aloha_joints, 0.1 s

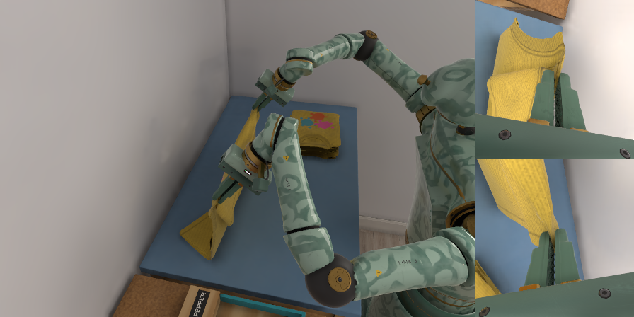R joints 135 39 -104 97 -128 92 -57, 659 -211 1039, 59 -9 -80, 80 0 59, 4. L joints 101 30 -55 96 103 -143 15, 659 210 1045, 60 21 -77, 79 0 61, 4. Torso joints 184. Base. Camera 464 749 1614, 21 -75 -63, -97 -24 -3
[1.766, 0.518, -0.968, 1.673, 1.794, -2.501, 0.269, 0.04, 2.359, 0.674, -1.807, 1.686, -2.241, 1.612, -0.991, 0.04, 0.184, 0.000, 0.000, 0.000]

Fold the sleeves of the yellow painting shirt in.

[1.781, 0.577, -1.047, 1.749, 1.862, -2.468, 0.332, 0.00, 2.350, 0.702, -1.818, 1.760, -2.241, 1.626, -0.967, 0.00, 0.185, 0.000, 0.000, 0.000]
